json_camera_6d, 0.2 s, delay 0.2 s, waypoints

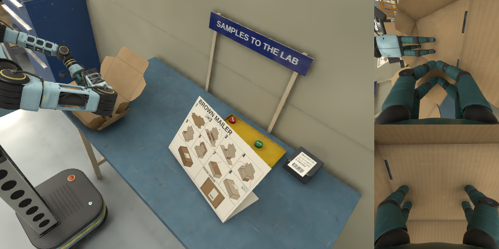R -454 -71 1310, -6 68 73, -73 -53 43, 105, tips 18 -61 131, 19 61 131, -19 60 131, -19 -60 131. L -542 -205 1362, 57 82 8, -47 25 85, 0, tips 18 5 131, 19 -8 131, -19 -4 130, -19 8 130. Base. Camera 956, 6 -68 -73
{"right": {"position": [-0.454, -0.071, 1.310], "rotation": [-0.679, 0.513, -0.526, -0.732, -0.528, 0.431], "gripper": 0.105, "thumb": [0.018, -0.061, 0.131], "index": [0.019, 0.061, 0.131], "middle": [-0.019, 0.060, 0.131], "ring": [-0.019, -0.060, 0.131]}, "left": {"position": [-0.542, -0.205, 1.362], "rotation": [-0.676, 0.516, -0.526, -0.470, 0.247, 0.847], "gripper": 0.000, "thumb": [0.018, 0.005, 0.131], "index": [0.019, -0.008, 0.131], "middle": [-0.019, -0.004, 0.130], "ring": [-0.019, 0.008, 0.130]}, "base": [0.000, 0.000, 0.000]}

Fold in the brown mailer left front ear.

{"right": {"position": [-0.454, -0.064, 1.315], "rotation": [-0.679, 0.509, -0.528, -0.731, -0.532, 0.427], "gripper": 0.090, "thumb": [0.019, -0.057, 0.132], "index": [0.019, 0.058, 0.132], "middle": [-0.019, 0.059, 0.131], "ring": [-0.019, -0.056, 0.133]}, "left": {"position": [-0.618, -0.224, 1.360], "rotation": [-0.720, 0.510, -0.471, -0.415, 0.228, 0.881], "gripper": 0.000, "thumb": [0.018, 0.003, 0.130], "index": [0.019, -0.003, 0.129], "middle": [-0.019, 0.000, 0.128], "ring": [-0.019, 0.004, 0.129]}, "base": [0.000, 0.000, 0.001]}
